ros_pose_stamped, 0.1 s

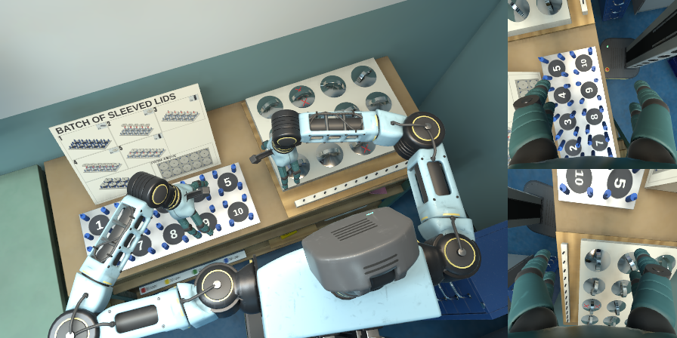R 404 53 1008, 1 0 -100, 95 31 1, 112, tips 19 -66 131, 19 66 131, -19 66 131, -19 -66 131. L 294 284 1036, 0 -40 -92, -100 0 0, 112, tips 19 66 131, 19 -66 131, -19 -66 131, -19 66 131. Base. Camera 0 185 2057, 35 -5 -93, -14 -99 0
right_pose: {position: {x: 0.4041, y: 0.0525, z: 1.0078}, orientation: {x: 0.587, y: 0.810, z: 0.001, w: 0.004}}
right_gripper: {position: 0.1117}
right_thumb: {thumb_x: 0.0186, thumb_y: -0.0661, thumb_z: 0.1311}
right_index: {index_x: 0.0186, index_y: 0.0659, index_z: 0.1311}
right_middle: {middle_x: -0.0186, middle_y: 0.0659, middle_z: 0.1311}
right_ring: {ring_x: -0.0186, ring_y: -0.0660, ring_z: 0.1311}
left_pose: {position: {x: 0.2943, y: 0.2839, z: 1.0365}, orientation: {x: 0.693, y: -0.692, z: 0.143, w: 0.142}}
left_gripper: {position: 0.1117}
left_thumb: {thumb_x: 0.0186, thumb_y: 0.0660, thumb_z: 0.1311}
left_index: {index_x: 0.0186, index_y: -0.0661, index_z: 0.1310}
left_middle: {middle_x: -0.0186, middle_y: -0.0661, middle_z: 0.1310}
left_ring: {ring_x: -0.0186, ring_y: 0.0660, ring_z: 0.1311}
base: {forward: 0.0000, left: 0.0000, turn_left: 0.000}

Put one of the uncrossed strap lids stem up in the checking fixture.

right_pose: {position: {x: 0.4100, y: 0.0480, z: 1.0057}, orientation: {x: 0.587, y: 0.809, z: 0.001, w: -0.001}}
right_thumb: {thumb_x: 0.0186, thumb_y: -0.0658, thumb_z: 0.1312}
right_index: {index_x: 0.0186, index_y: 0.0657, index_z: 0.1312}
right_middle: {middle_x: -0.0186, middle_y: 0.0657, middle_z: 0.1312}
right_ring: {ring_x: -0.0186, ring_y: -0.0657, ring_z: 0.1312}
left_pose: {position: {x: 0.3002, y: 0.2790, z: 1.0361}, orientation: {x: 0.694, y: -0.692, z: 0.139, w: 0.142}}
left_thumb: {thumb_x: 0.0186, thumb_y: 0.0661, thumb_z: 0.1310}
left_ring: {ring_x: -0.0186, ring_y: 0.0661, ring_z: 0.1310}
base: {forward: 0.0252, left: -0.0314, turn_left: -0.031}
